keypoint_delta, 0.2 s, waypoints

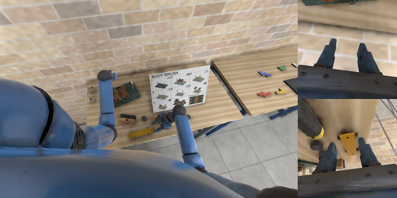R 42 782 243, -57 81 -15, 26 0 -97, 46. L -273 692 598, -9 77 63, -99 0 -15, 46. Base. Head 17 59. Camera 839, 0 86 51, 100 0 0

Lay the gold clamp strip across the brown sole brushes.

R487519495500500500500501500 L500500500 B500500500
